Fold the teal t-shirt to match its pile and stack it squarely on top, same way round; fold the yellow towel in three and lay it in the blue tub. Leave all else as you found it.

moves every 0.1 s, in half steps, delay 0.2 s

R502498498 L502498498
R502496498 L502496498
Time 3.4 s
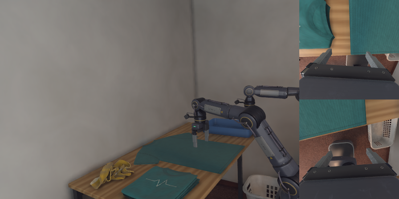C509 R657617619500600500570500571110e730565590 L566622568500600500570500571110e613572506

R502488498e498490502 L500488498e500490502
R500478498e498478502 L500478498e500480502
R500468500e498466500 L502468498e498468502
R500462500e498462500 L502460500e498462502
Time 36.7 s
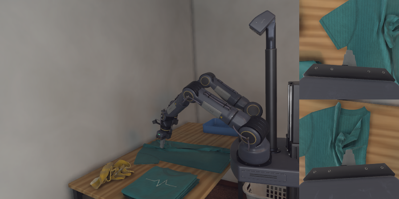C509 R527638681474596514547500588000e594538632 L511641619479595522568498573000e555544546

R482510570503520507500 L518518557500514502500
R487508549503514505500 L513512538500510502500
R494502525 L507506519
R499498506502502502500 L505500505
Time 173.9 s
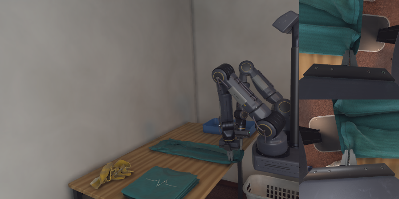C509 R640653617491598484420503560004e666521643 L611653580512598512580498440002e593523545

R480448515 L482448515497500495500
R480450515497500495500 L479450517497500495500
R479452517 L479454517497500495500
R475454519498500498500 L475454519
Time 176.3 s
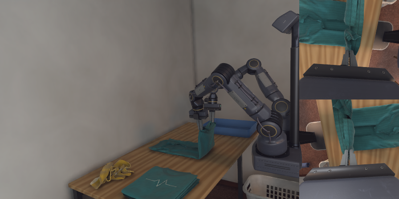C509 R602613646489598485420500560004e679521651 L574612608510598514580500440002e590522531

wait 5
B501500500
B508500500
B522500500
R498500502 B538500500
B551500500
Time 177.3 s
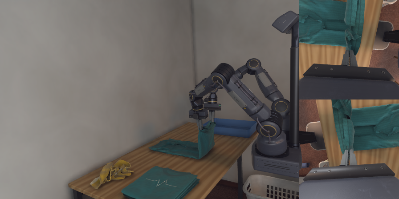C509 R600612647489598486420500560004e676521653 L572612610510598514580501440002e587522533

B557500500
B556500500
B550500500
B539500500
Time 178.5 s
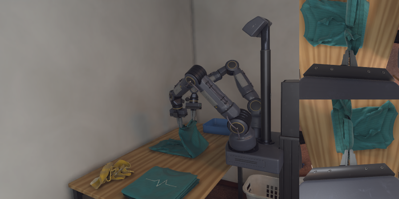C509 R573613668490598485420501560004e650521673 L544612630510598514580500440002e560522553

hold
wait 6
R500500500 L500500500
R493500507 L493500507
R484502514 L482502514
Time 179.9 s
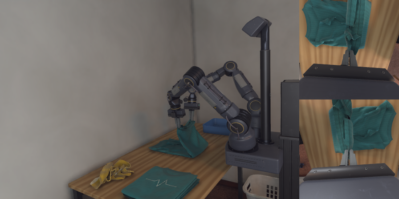C509 R568613671489598486420500560004e645524675 L540613634510598515580501440002e557526557

R461516533503500505500 L459518532503500505500
R461518531504500503500 L459520530
R461522533504502503500 L461520531503500505500
R461524531503502505500 L461522531
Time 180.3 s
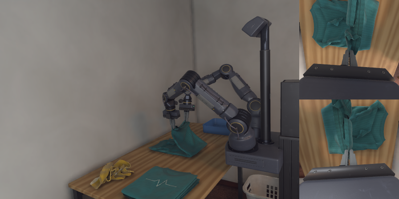C509 R559617678487598488420497560004e639529677 L531617641507598516580504440002e553531563

R465526529503500505500 L463526529503500505500
R466530527503500505500 L466530527
R468534526 L468534526
R468536526504500503500 L468536524502500502500
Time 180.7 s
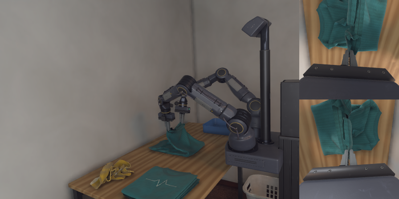C509 R550623686484598490420494560004e632536679 L522623648505598518580507440002e549538570

R470538524503500505500 L470538524503500505500
R471538522 L471540522503500505500
R474540523501500504500 L472540522503500505500
R472542522504500503500 L472542522
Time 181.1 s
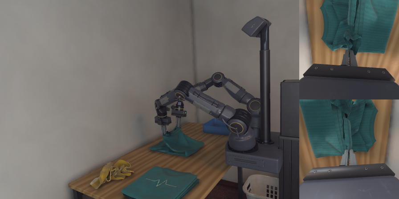C509 R544630690483598491420491560004e626544681 L516630652504598519580509440002e546546575

R474542523504500503500 L475542521
R475542521 L475542519502500502500
R477544519501500504500 L475542519503500505500
R475546519 L475544519
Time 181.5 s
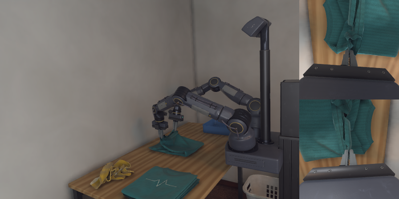C509 R539639695482598493420490560004e620553682 L510639657503598520579510440002e544555581

R477544519503500505500 L477546519501500504500
R479544517 L479544517
R484538512 L484538514502500502500
R489528508502500502500 L489526508
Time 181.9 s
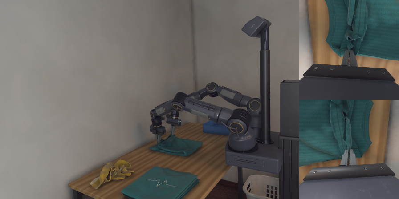C509 R533649699479598493421487560004e615562682 L505649661500598521579513440002e543564586

R495514503 L495514503502500502500
L502504500502500502500
L502498498
hold
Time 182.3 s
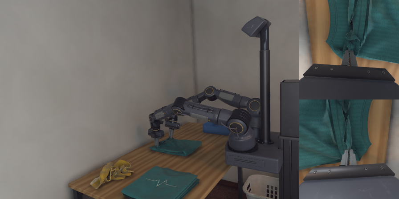C509 R531654701479598494421486560004e613566682 L503654663499598522579514440002e543568588

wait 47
R502498498500500500510 L502498498500500500512
hold
hold
hold
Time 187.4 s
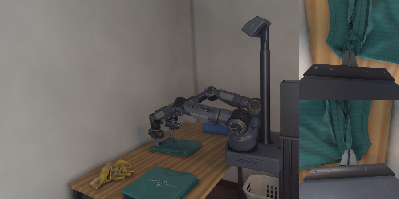C509 R531654701479598494421486560004e613566682 L503654663500598522579514440002e542568588

hold
hold
R502498500500500500510 L502498498500500500510
hold
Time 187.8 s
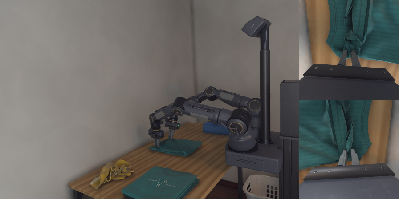C509 R531654701479598494421486560021e613566682 L503654663499598522579514440021e543568588

R500498498500500500506 L502498498500500500506
hold
hold
hold
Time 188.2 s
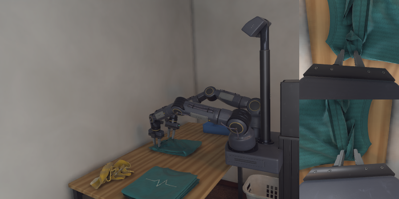C509 R531654701479598494421486560030e613567682 L503654663500598522579514440030e543568588

hold
R500482502 L498484502
R497466504 L495466505
R502444500 L500444502
R511432494500500500496 L509432493500500498495
R531432484498500498500 L527434480498500498500
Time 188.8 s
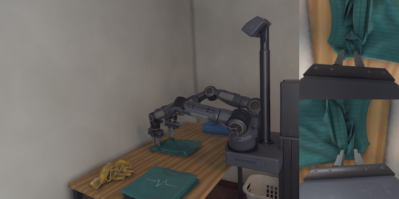C509 R531650701479598494421486560030e614564682 L502650663500598522579514440030e543566588

R548444473497500495493 L543444468497500495493
R561456467497500495500 L554456459497500495500
R566462463497500495500 L559462456497500495497
R566470461497500495500 L564470453497500495500
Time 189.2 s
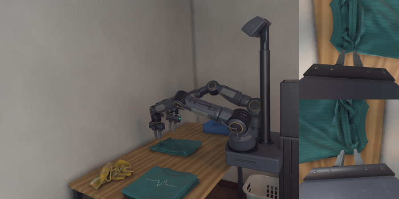C509 R539636697481598493421489560023e622550682 L509636658502598521579511440023e545553581

R567480459497500495491 L563478455497500495494e508456459
R567494457497500495500 L566492453497500493500
R567506455495500493495 L566506453495500493495
R565520457495500493500 L565520455495500493500
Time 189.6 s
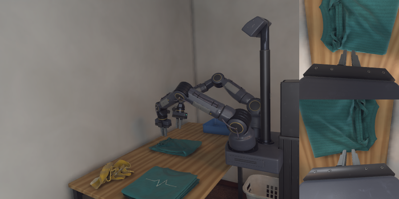C509 R551632690483598491420492560014e631539681 L521632650504598519580508440014e547542572

R563530457497500495500 L563530457
R559538458497500495500 L559538458497500495500
R552540461497500495493 L554542461497500495492
R543538470497500495500 L543538470497500495500
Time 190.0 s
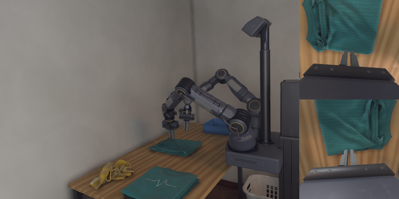C509 R564637681487598488420496560007e637534681 L534637641508598516580504440008e549537567

R529530478 L531528480
R516516486 L518516488
R505504495
hold
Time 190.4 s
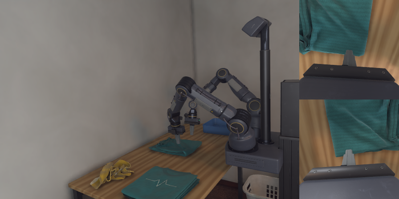C509 R571644675489598487420499560000e637534681 L541644636510598514580501440000e549537567

hold
hold
R502508498 L502508498
R504520499 L504520499
R506536501 L506534499
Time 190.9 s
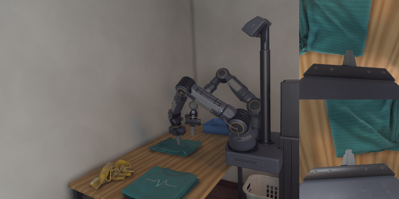C509 R572645675489598487420499560000e637534681 L542645636510598514580501440000e549538567

R506544501 L506544499
R506548499 L508548497498500500500
R506546499500500498500 L509548495
R506540499 L507540497
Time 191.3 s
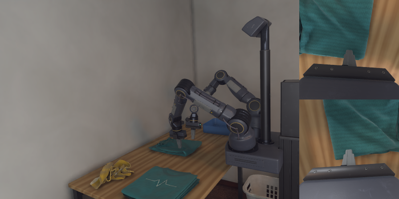C509 R573653675489598487420499560000e633539683 L543653635510599514580500440000e547542571

R504526501500500500500 L504526499
R504514501 L502514498
hold
R502500498
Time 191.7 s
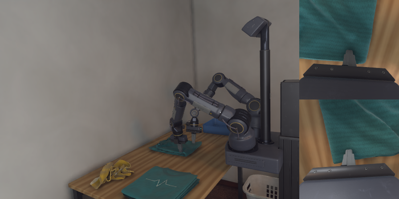C509 R573660675490599486420500560000e631542684 L544660635510599513580500440000e546545573

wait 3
R502500498
R502502498 L502502500
hold
L502502500
L502502498
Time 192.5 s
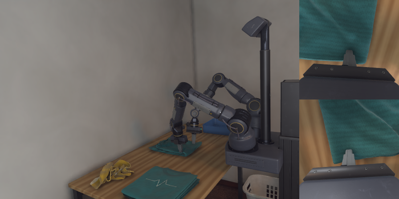C509 R573660675490599486420500560000e631543684 L544660635510599513580500440000e545546574

R500500500
hold
R500502498
L502502500
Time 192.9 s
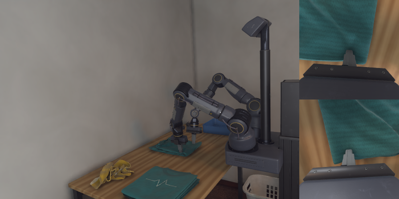C509 R573660675490599486420500560000e631543684 L544661635510599513580500440000e545546574

hold
hold
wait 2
B498500500
B491500500
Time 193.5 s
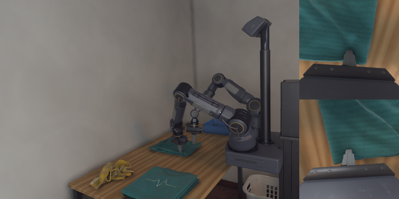C509 R573661675490599486420500560000e630543684 L544661635510599513580500440000e545546574

R502500498 B479500500
B467500500
B456500500
B447500500
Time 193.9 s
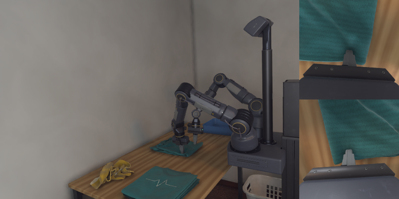C509 R579661671490599486420500560000e637543680 L550661631510599513580500440000e552545569

B440500500
B435500500
B431500500
B429500500
